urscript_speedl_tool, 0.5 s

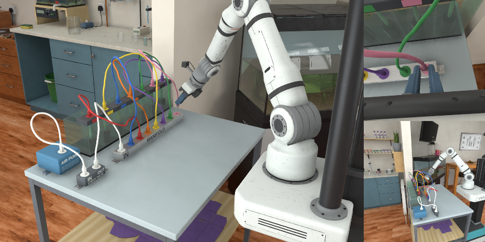R 2 577 1464, -52 80 29, 52 3 86, 14. Camera 671, 1 42 91, 100 -2 0

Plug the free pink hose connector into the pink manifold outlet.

speedl(in_tool([-0.011, 0.008, 0.031, -0.01, 0.05, -0.04]), a=5)
rq_move(255)
